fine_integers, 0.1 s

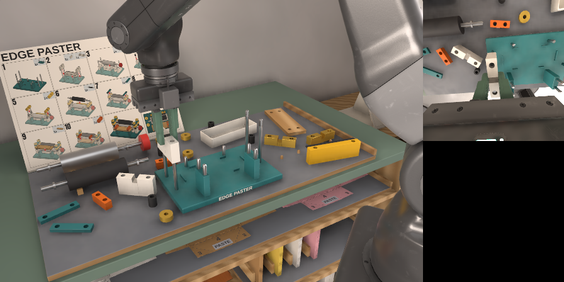R 545 -64 962, 0 0 -100, -54 -84 0, 18. Base. Camera 122 483 1319, 44 -76 -48, -87 -49 -4
54487,-6426,96176,-30084,8914,36,1752,0,0,0

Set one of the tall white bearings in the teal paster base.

54488,-6463,92314,-30085,8914,45,0,0,1,0
